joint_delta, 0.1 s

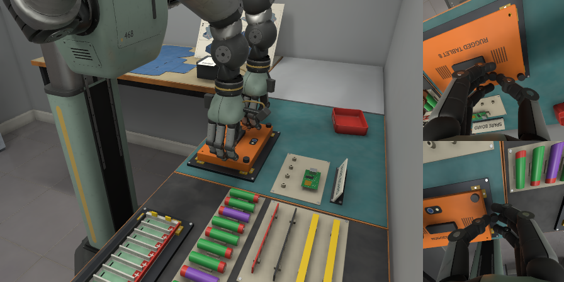R joints 119 26 -125 122 -60 11 -85, 437 -132 72, 0 -2 -100, -8 -100 2, 11, tips 0 -13 144, 23 5 145, 0 15 147, -23 5 145. L joints 111 17 -114 113 -65 13 72, 444 42 71, -2 -2 -100, 38 93 -2, 11, tips 0 13 144, 23 -5 145, 0 -15 147, -23 -4 144. Torso joints 662. Base. Camera 668 -722 467, -36 79 -50, 91 41 -1

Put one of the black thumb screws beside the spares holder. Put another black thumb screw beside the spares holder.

R475517516441470515720489t500505498i500500500m500491497r500500500 L510446473410520545206489t500494497i500500500m500508497r500500500 B500500500
